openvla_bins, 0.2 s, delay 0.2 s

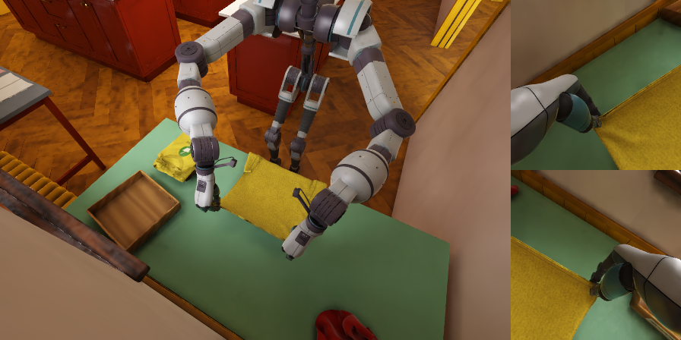R -155 133 953, 18 44 88, -39 85 -35, 0, tips 23 52 154, 33 68 156, 5 60 154. L 126 264 869, 0 36 93, 55 -78 30, 0, tips 21 -48 154, 25 -65 155, 6 -63 154. Base. Camera 974, 2 -58 -82

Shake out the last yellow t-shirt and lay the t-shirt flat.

121 146 134 134 128 128 0 128 128 128 128 128 128 128 128 128 121 146 134 132 132 125 0 128 128 128 128 128 128 128 128 128 128 128 128
